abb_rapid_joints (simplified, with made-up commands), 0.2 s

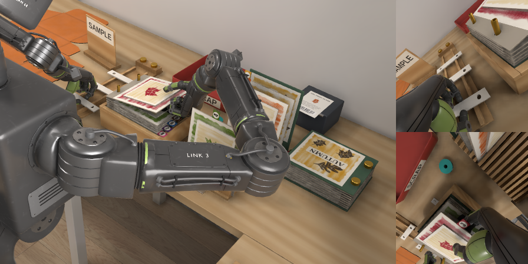R joints 80 48 -74 103 107 -71 140, 465 -64 912, -3 96 -29, 1 -29 -96, 15, tips 15 31 125, 24 61 126, 7 61 126, -10 40 66, -22 39 60. L joints 105 60 -123 136 41 -65 91, 405 207 795, 0 -1 -100, -100 1 0, 9, tips 18 -30 107, 18 -62 108, 6 -45 62, -10 -43 56, -22 -42 51. Torso joints 300. Base. Camera -381 -715 1632, 66 43 -62, 59 -80 7
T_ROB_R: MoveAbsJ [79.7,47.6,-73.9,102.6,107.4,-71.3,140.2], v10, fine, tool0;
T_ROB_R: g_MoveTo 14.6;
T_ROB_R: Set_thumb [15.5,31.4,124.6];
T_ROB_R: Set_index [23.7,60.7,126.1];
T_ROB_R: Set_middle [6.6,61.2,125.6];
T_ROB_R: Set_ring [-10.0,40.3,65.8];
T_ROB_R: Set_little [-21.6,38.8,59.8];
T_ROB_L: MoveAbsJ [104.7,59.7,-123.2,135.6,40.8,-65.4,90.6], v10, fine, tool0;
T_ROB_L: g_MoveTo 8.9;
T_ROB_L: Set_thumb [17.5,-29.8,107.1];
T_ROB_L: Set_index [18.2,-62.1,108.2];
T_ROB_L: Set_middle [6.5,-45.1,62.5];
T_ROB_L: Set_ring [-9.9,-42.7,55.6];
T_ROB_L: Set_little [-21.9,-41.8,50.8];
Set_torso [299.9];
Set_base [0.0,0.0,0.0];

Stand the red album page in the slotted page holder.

T_ROB_R: MoveAbsJ [76.4,49.0,-72.4,102.4,109.6,-68.1,136.7], v80, fine, tool0;
T_ROB_R: g_MoveTo 4.2;
T_ROB_R: Set_thumb [15.5,36.4,124.5];
T_ROB_R: Set_index [23.7,54.3,126.1];
T_ROB_R: Set_middle [6.6,55.2,125.6];
T_ROB_R: Set_ring [-10.2,40.4,65.5];
T_ROB_R: Set_little [-21.3,38.7,59.9];
T_ROB_L: MoveAbsJ [104.7,59.7,-123.2,135.6,40.8,-65.4,90.5], v10, fine, tool0;
T_ROB_L: g_MoveTo 0.0;
T_ROB_L: Set_thumb [17.5,-35.8,103.7];
T_ROB_L: Set_index [19.7,-53.3,103.5];
T_ROB_L: Set_middle [6.5,-44.3,63.0];
T_ROB_L: Set_ring [-10.2,-42.1,56.2];
T_ROB_L: Set_little [-21.1,-41.0,51.5];
Set_base [0.1,0.0,0.0];
